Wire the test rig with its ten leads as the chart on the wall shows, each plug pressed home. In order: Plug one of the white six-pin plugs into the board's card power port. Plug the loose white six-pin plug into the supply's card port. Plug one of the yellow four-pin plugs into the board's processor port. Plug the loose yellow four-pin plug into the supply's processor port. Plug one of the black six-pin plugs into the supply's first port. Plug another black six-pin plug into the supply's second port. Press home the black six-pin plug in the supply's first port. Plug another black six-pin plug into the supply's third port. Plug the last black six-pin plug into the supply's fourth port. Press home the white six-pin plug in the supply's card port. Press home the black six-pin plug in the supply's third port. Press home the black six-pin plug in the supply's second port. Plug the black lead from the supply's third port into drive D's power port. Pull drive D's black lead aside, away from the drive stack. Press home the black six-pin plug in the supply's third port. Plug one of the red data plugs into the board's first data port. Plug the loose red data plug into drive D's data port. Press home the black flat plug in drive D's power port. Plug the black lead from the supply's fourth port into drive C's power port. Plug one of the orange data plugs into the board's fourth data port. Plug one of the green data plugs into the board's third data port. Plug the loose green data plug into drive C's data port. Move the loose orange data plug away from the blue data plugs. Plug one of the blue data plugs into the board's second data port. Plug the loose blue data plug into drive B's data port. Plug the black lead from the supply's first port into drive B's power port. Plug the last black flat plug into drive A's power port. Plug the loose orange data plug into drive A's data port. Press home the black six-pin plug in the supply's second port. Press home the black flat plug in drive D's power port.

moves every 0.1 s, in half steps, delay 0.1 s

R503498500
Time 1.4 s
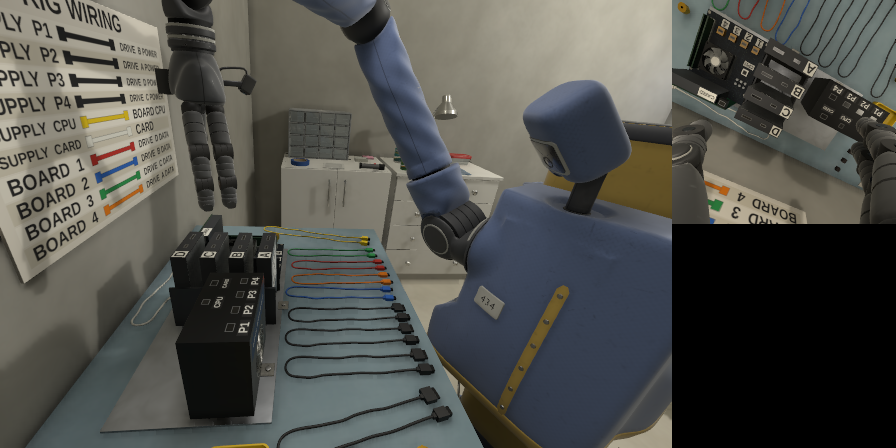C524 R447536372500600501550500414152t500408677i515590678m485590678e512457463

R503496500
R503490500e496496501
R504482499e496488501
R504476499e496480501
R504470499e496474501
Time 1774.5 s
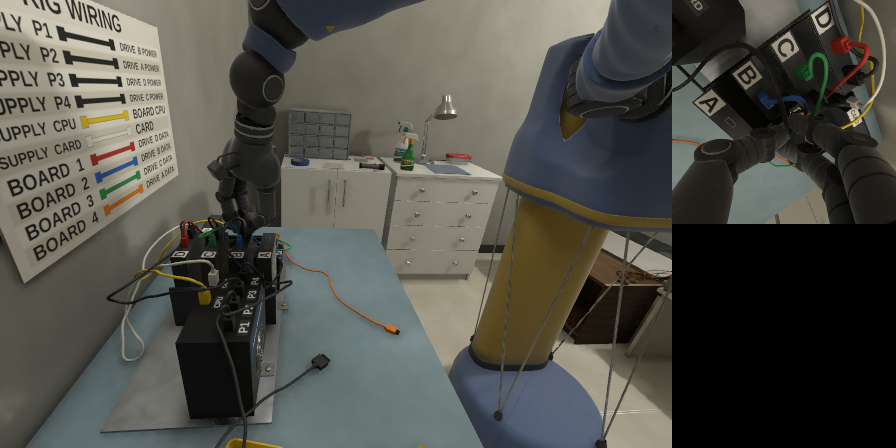C524 R458562388484596522418475551000t500493675i515512679m485503676e572444335

R503504503500496500500
R503504503500494500500
R503504503500502500500
R503504503500510500500
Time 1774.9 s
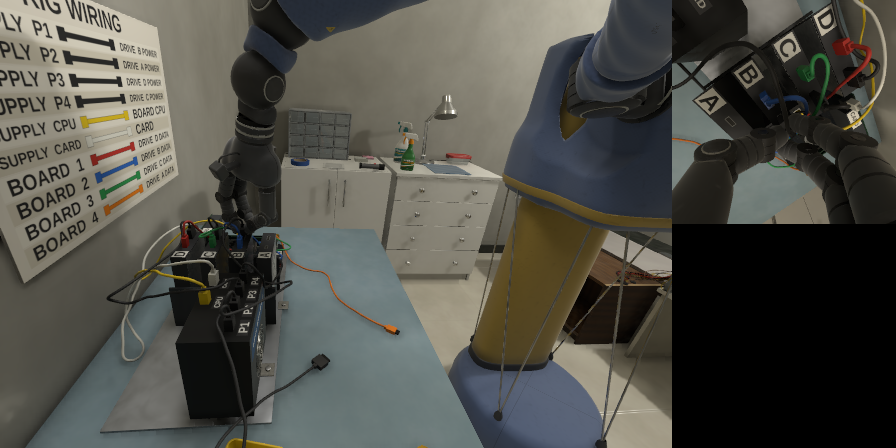C524 R458562388483596521416475548000t500494675i515513678m485503676e572445335

R501506504500502500500
R501506504499492499500
R503506503499498499500
R503506503500508500500
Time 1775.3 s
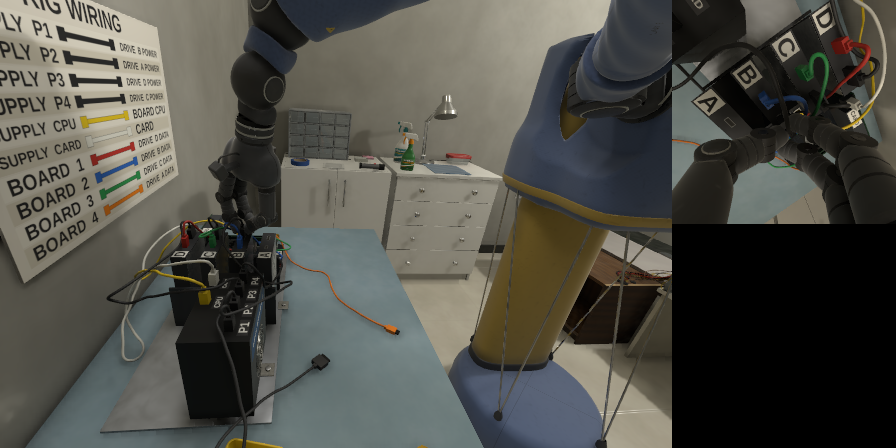C524 R458562388483596521416475549000t500494675i515513678m485503676e572445335

R503506503501502499500
R503506503501494499500
hold
R503506503499502499500
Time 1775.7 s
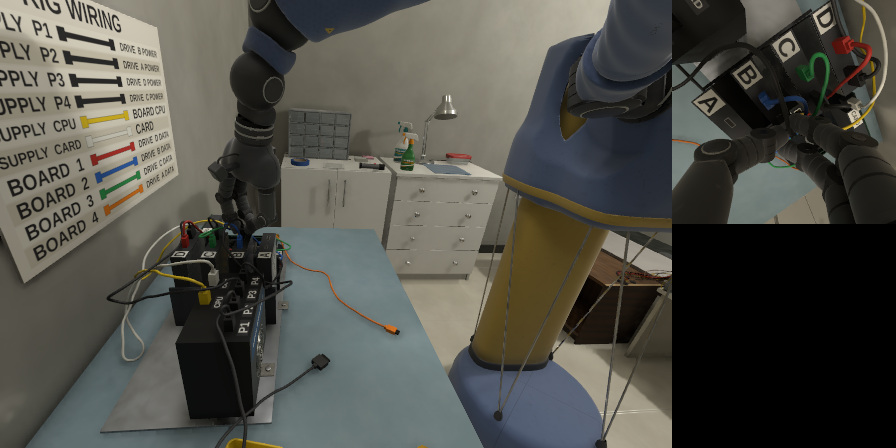C524 R458562388484596522417475549000t500494675i515513678m485503676e572445335

hold
hold
R503508503500502500500t500521489i500479491m500487493
Rt500525485i500475488m500483491
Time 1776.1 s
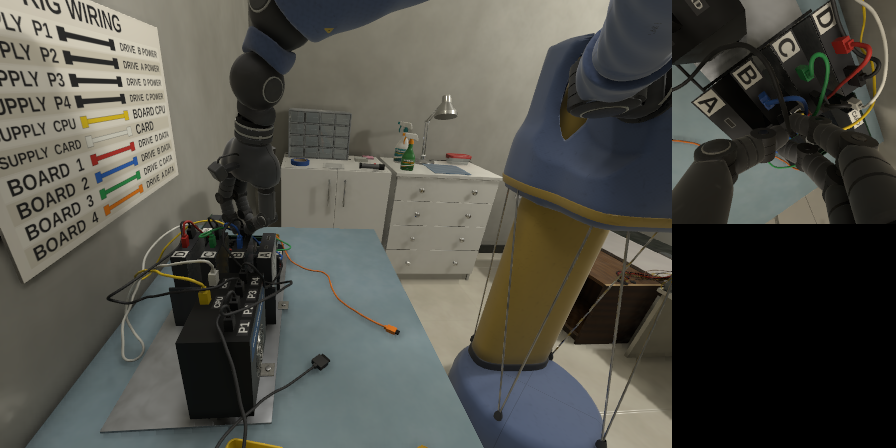C524 R458562388484596521417475550000t500494675i515513678m485503676e572445335

R503508503500498500500e489506506
R504508504500496500500t500525485m500483491
R504510504501500499500
R504510504501504499500
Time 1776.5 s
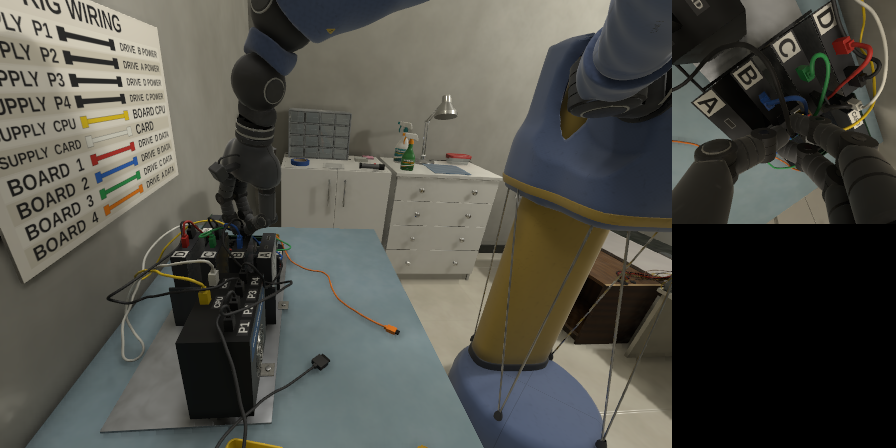C524 R458562388483596521417475550000t500495674i515513678m485502676e572444335

R501512504499502499500
R501512504499498499500
hold
hold
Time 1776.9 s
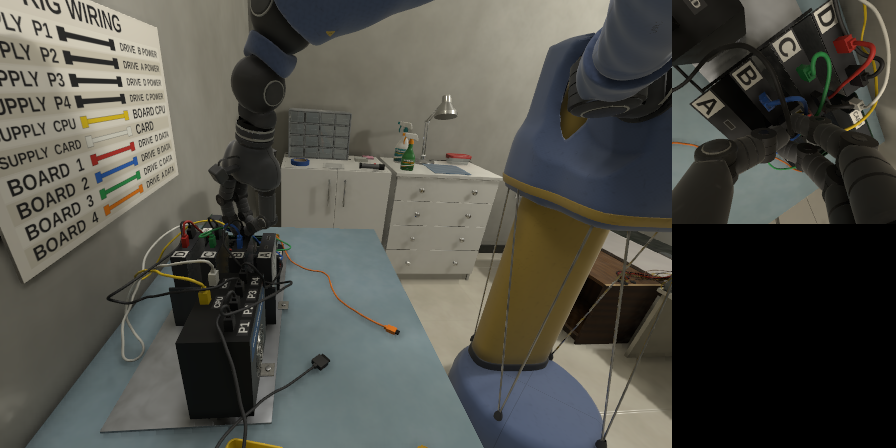C524 R458563388484596521417475550000t500495674i515513678m485502676e571445336

R503506503
hold
hold
hold
R503506503501498499500
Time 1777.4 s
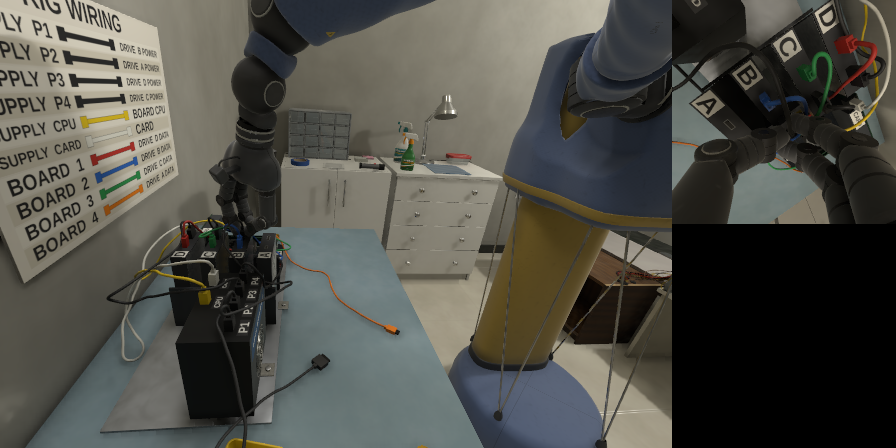C524 R458563388484596521417475550000t500495674i515513678m485502676e572445335

R503508503
R504510504
R504510504499502499500
hold
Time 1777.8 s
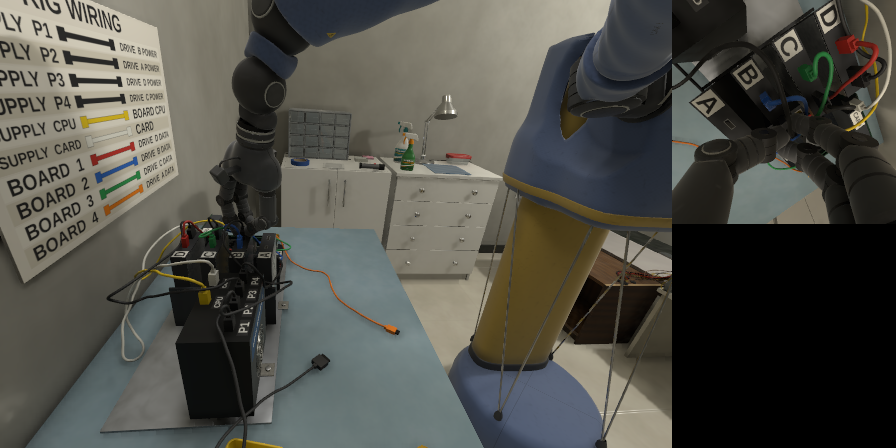C524 R458563388483596521417475550000t500495674i515513678m485502676e572445335

hold
R503506503
R503504503t500516491i500482492m500491495
R503502503t500499498i500495497m500505500
R503498503t500487502i500504500m500515502
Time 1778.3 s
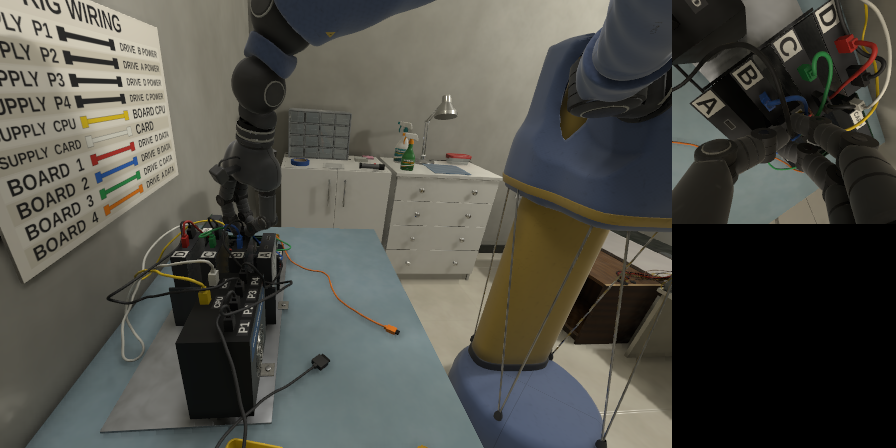C524 R458563388484596521417475550000t500495674i515513678m485503676e571445335

R503490503t500485503i500505500m500515503
R504482504t500485503i500506501
R504474507i500505500
R503466509t500498500i500502500
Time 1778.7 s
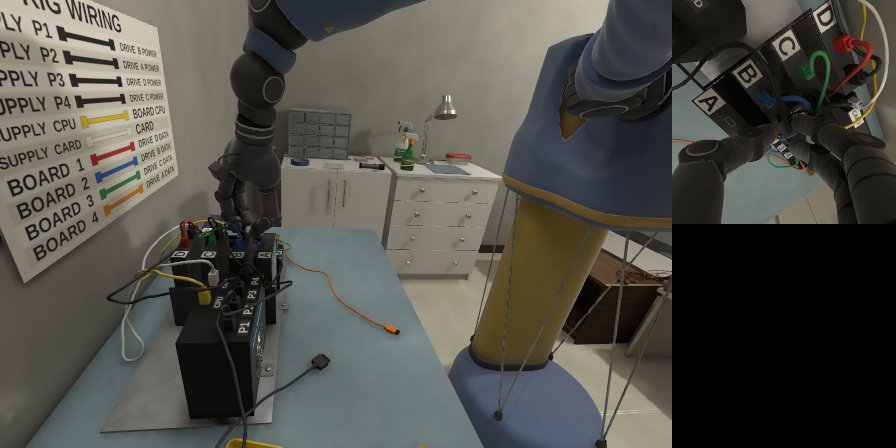C524 R458562389484597521417476550017t500479677i515518678m485518678e572444336

R504458513t500502500
R507452516i500499500
R510446519t500502500e500476511
R510444519e501476510
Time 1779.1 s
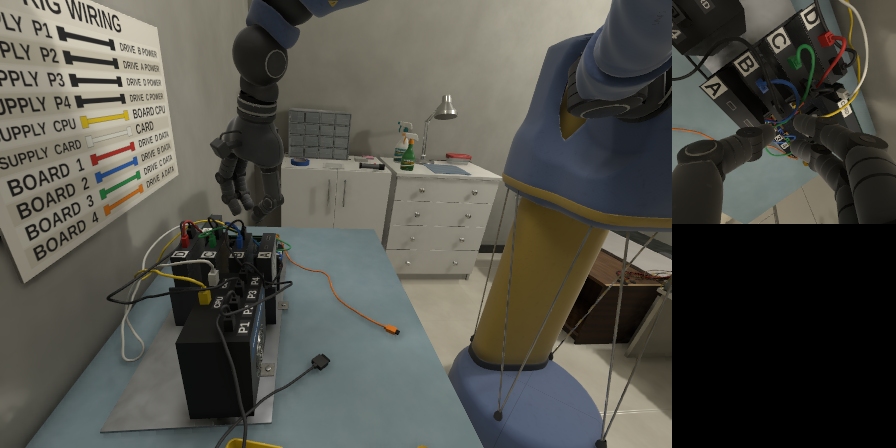C524 R459553391484596521417475550017t500479677i515519678m485518678e573440336

R507462513e497486508
hold
hold
hold
